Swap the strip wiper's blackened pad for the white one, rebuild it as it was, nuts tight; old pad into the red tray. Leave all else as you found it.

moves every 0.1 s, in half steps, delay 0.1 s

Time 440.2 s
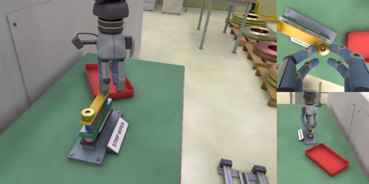C533 R488576377500600500470500595025t519481647i518522646m482514644r482487644e540456323

R498498504500478500500i500484494r500507497
R497498506500460500500r500502500
R495498509500440500500t499510496i500485495m500501500r500500501
R493498511500414500500t499508497i500489496m500502501r500497501
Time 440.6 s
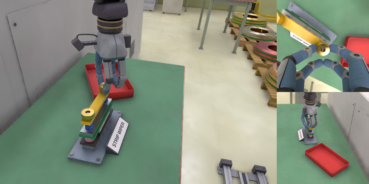C533 R487576378500600500446500584024t519481647i518521646m482508642r482493642e539456324

R489498513500392500500t499509497i500488497r500498501
R485500510500382502500
R483500508502380502500i500488496
R483500506502380502500
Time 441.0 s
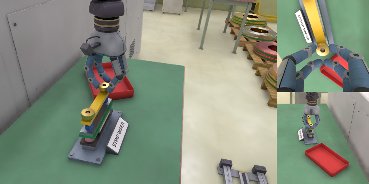C533 R484576380500600500403500522024t519480647i518521646m482510643r482491643e538457325

R482500500502380500500t499508497i500491497m500502501r500498501
R482498498502380500500i500491497r500499500
R483500494502380500500t499509497m500501500
R483500490500380502500i501489496m500499499r500501499
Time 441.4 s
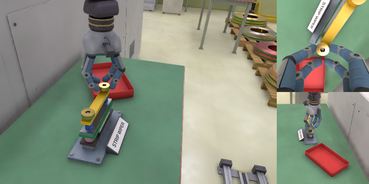C533 R481576379500600500418500443024t519480647i518520646m482511643r482490643e536458325

R484500488500380500500t499511496i501488496m500497499r500503499
R490500483502380500500i501488496m500498499r500502499
R492500483502380502500t499512496i501486496m500496499r500504499
R500500480500380502500t499510496i501489497m500500499r500501500
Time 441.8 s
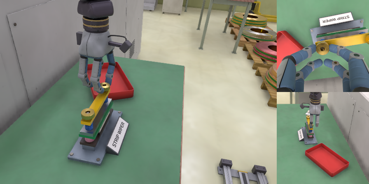C533 R479576377500600500487500401024t519480647i518520646m482509642r482492642e535458324

R500500482500384500500t499511496i501487496m500499500r500501500
R502500484500404500500i501488496
R505500487500428500500i501488496m500500501r500499500
R503500494500460500500i501488496
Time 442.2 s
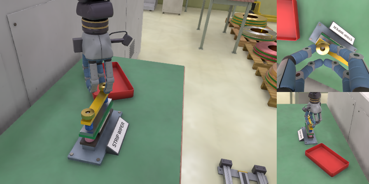C533 R479576374500600500552500415024t519480647i518520646m482508642r482493642e536457323

Rt500509497i501490497m500502501r500498501
R500500498500498500500t500510497i501489497m500501500
Ri501490497
Rt499507498i501492498
R500500500500506500500t500503499i500497499
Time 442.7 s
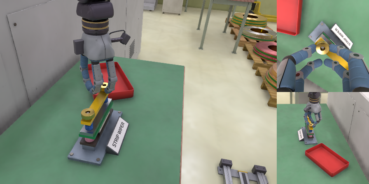C533 R479576373500600500558500419024t519480647i518520646m482509643r482491643e536457322

R500500502500514500500t499500500i500501500
R498500504500528500500t500499500m500501500
R497500506500546500500i500501500r500499500
R497500510498574500500t500499500i500501500m500502501r500498500
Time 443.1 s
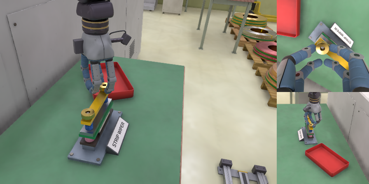C533 R479576374500600500550500413027t519478647i518521646m482509643r482491643e536457322

R498500514498598500500t500497500i500503500m500504501r500496500
R500500516498612500500t500494499i500507500m500511502r500489501
R502500516500614500500t500493499i500507500m500514502r500486502
R506500517500614498500t500497499i500504500m500513502r500487503
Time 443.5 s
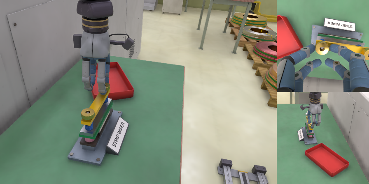C533 R479576377500600500480500402036t519474647i518526646m482516644r482485644e535458324

R510502515500614498500m500509502r500491502
R512502513498614500500t500501500
R515500510500614500500m500503501r500497501
R517500508500614500500
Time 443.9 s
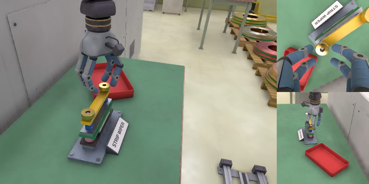C533 R481576379500600500416500446041t519472646i518528646m482527646r482474646e536458326

R517500504500614500500
R516500500498616500500r500499500
R516500496498616500500
R515500494498614500500
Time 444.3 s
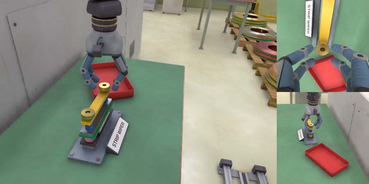C533 R484576380500600500403500523041t519472646i518528646m482528647r482472647e538457325

R515500490500614500500
R513500488500614500500
R510500485500614500500
R506500483498614500500
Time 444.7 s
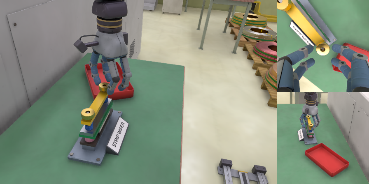C533 R487576378500600500449499586041t519472646i518528646m482528647r482472646e540456324

R502500484498614500500
R498500484498614500500
R496500482498616498500
R494500483498616498500
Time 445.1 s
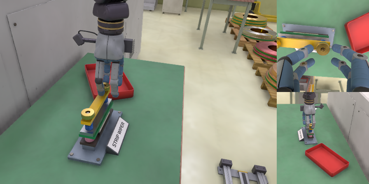C533 R487576375500600500526500596041t519472646i518528646m482528647r482472646e540455322

R490500485500614500500
R487500489500614500500
R485500492500614500500
R483502496498614500500
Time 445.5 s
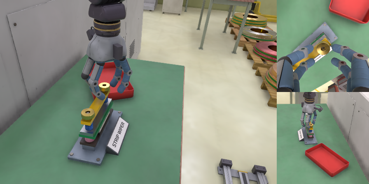C533 R486576372500600500582500557041t519472646i518528646m482528647r482472646e540455321

R483500496498614500500
R482500500498616500500
R484500502500608500500
R490500503500570500500
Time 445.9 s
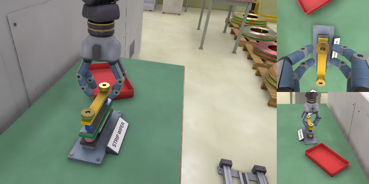C533 R482576371500600500595500470041t519472646i518528646m482528647r482472646e537456321

R496500502500528500500
hold
hold
Rt500501500i500499500m500498500r500502500
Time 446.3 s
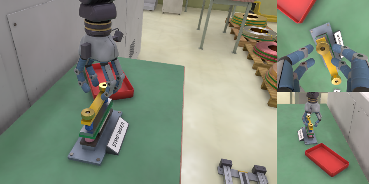C533 R481576372500600500587501451040t519472646i518528646m482528647r482472646e537456321

Rt500504500i500495500m500495500r500505500
Rt500508500i500492500r500508500
Rt500504500i500494500m500495500r500505500
Rt500504500i500496500m500495500r500505500
Rt500504500i500496500m500495500r500504500
